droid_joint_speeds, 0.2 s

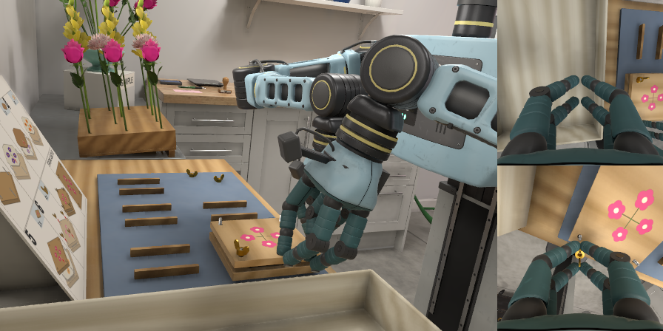R joints 77 13 -86 114 -101 96 -16, 315 33 83, -1 0 -100, 43 -90 0, 0, tips 19 -7 131, 19 7 131, -19 6 131, -19 -8 130. L joints 57 66 -50 127 -106 89 -35, 448 224 147, 31 -13 -94, -2 -99 13, 2, tips 19 9 131, 19 -9 131, -19 -9 131, -19 9 131. Torso joints 648. Base. Camera 674 623 376, -34 -90 -28, -94 33 9

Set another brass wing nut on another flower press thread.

[0.02, -0.07, 0.01, -0.24, 0.00, -0.03, -0.17, 1.00, 0.000, 0.000, 0.000, 0.000, 0.000, 0.000, 0.000, 0.000, 0.000, 0.000, 0.000, 0.000, 0.00, 0.00, 0.00, 0.00, 0.00, 0.00, 0.01, 0.99, 0.000, 0.000, 0.000, 0.000, 0.000, 0.000, 0.000, 0.000, 0.000, 0.000, 0.000, 0.000, 0.000, 0.000, 0.000, 0.00]
